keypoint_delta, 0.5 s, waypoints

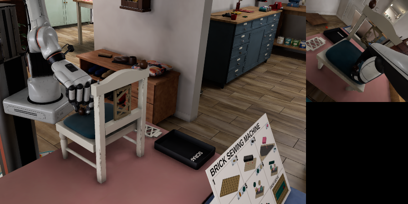R -243 518 985, 6 100 -5, 86 -8 -50, 15, tips 21 41 176, 22 91 178, 9 64 89, -15 61 80, -31 59 73. Base. Camera 1460, 2 44 90, 100 -5 0

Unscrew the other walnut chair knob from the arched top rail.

R500500500492500505508499496t500494500i500507500m500500510r500498508l501496508
